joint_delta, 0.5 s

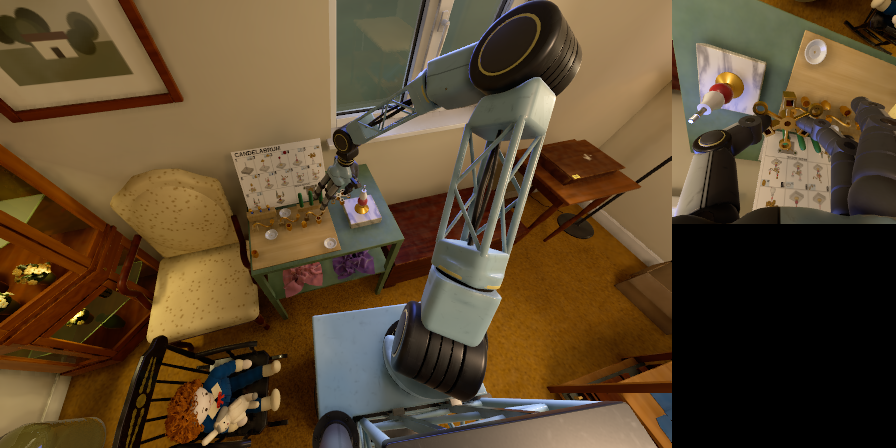R joints 29 43 46 111 -41 40 -71, 682 90 1008, 5 9 -99, -37 93 7, 33, tips 0 -30 176, 30 96 176, 0 27 178, -30 96 176. Torso joints 600. Base. Head -7 54. Camera 12 194 1741, 58 -7 -81, -13 -99 0

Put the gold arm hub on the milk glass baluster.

R599491526416564585420485t500508498i500500500m500489497r500499501
